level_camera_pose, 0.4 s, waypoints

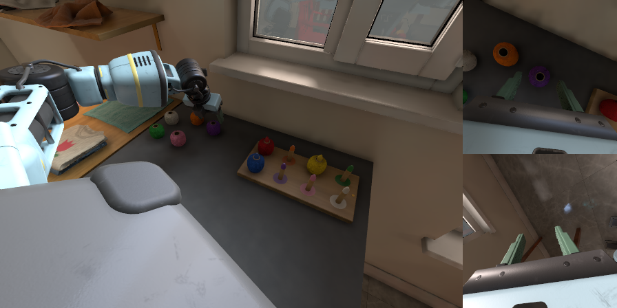R 393 609 -224, 34 87 34, -64 48 -60, 60. L -74 432 605, 16 90 40, 94 -1 -35, 71. Base. Head 46 46. Camera 1264, 0 72 70, 100 0 0
R598652194534587534436548440060 L482608401516590540594499465071 B500500500 E500500

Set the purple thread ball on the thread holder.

L483615404516590540594499466071
